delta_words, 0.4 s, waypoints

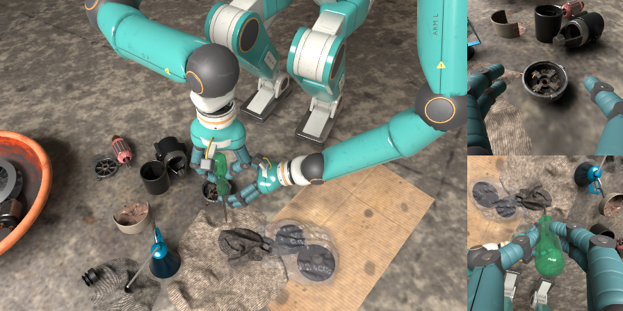R -43 536 393, -1 100 1, -99 -1 15, 13, tips 0 -14 144, 12 13 146, -12 18 147. L -38 769 532, -87 46 18, 20 1 98, 98, tips 0 58 145, 12 -57 147, -12 -57 147. Camera 846, -3 78 63, 100 4 0

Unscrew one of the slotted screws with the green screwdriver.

R left 2 up 11 near 3 ccw 5 close 13t500527485i500480490m500472487 L left 9 down 31 away 3 tipright 1 open 1t500500500i500500500m500500500
